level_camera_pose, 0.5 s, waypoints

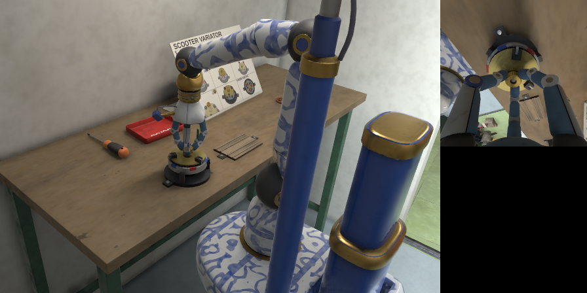R -58 578 983, 0 100 0, 6 0 100, 21, tips 0 -20 146, 17 7 146, -13 11 145. Base. Camera 667, 3 50 86, 100 -6 0
R485644496500600500506500600021t500500500i500500500m500500500 B500500500

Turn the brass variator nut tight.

R485644496499600501539499592006t500525486i469488479m524479480
